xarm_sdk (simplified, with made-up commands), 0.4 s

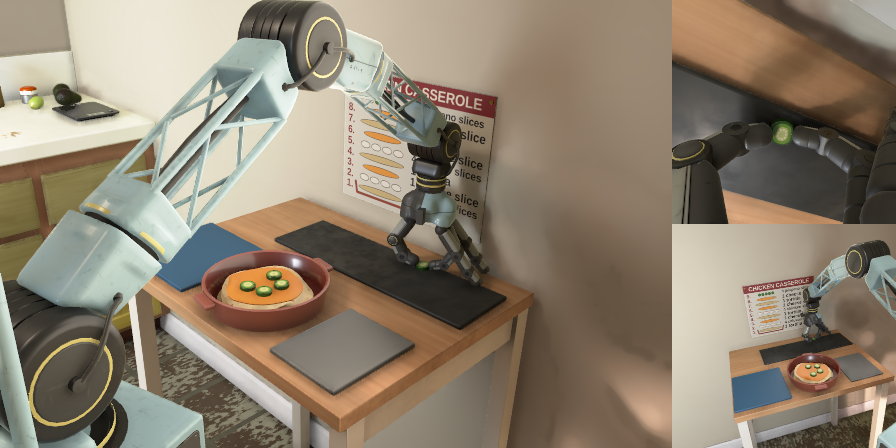R 880 -120 875, 0 0 -100, 9 -100 0, 20, tips 0 -24 158, 30 119 162, 0 19 161, -30 118 163. Base. Camera -272 -534 1496, 80 44 -40, 49 -87 2
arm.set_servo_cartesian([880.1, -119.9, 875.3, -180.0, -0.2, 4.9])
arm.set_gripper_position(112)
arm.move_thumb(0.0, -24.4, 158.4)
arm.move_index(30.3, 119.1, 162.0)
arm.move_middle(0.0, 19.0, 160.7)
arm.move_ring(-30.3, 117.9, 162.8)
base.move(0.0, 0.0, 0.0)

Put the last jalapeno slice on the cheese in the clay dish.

arm.set_servo_cartesian([879.9, -119.2, 881.7, -179.6, -0.2, 4.8])
arm.set_gripper_position(28)
arm.move_thumb(0.0, -22.9, 157.5)
arm.move_index(30.3, 119.4, 162.0)
arm.move_middle(0.0, 15.7, 159.2)
arm.move_ring(-30.3, 119.0, 161.8)
base.move(0.1, 0.0, 0.0)
